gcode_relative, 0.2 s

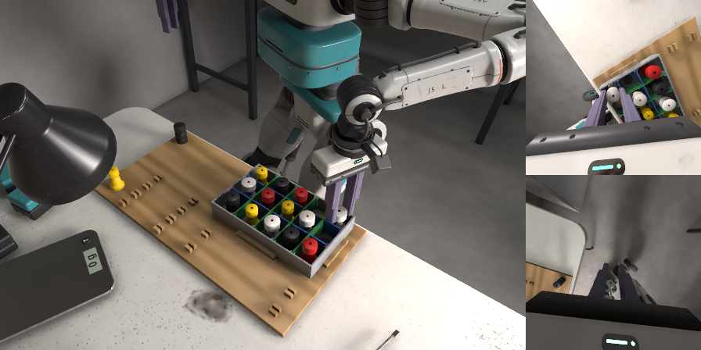R 319 -269 210, 0 0 -100, -84 -54 0, 24. L 247 440 72, 0 0 -100, 100 -3 0, 30. Base. Camera 637 828 669, -36 -64 -68, -87 49 -1

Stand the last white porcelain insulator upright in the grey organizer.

T2 G91 G1 X0.4 Y-0.1 Z-4.1 A0.0 B0.0 C0.0 S45.1
